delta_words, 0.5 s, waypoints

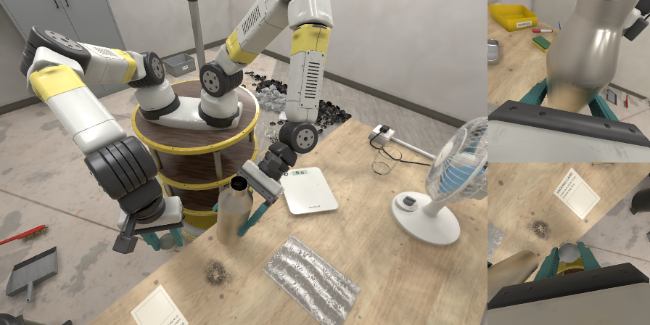R -183 502 224, 0 100 1, -98 0 -18, 41. L -39 491 277, -64 55 -54, -71 -15 69, 77. Camera 662, -1 72 69, 100 1 0

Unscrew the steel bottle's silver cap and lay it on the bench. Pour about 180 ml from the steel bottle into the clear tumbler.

R right 39 down 105 away 1 tipaway 0 close 10 L right 94 away 68 tipaway 5 ccw 10 tipleft 7 close 10
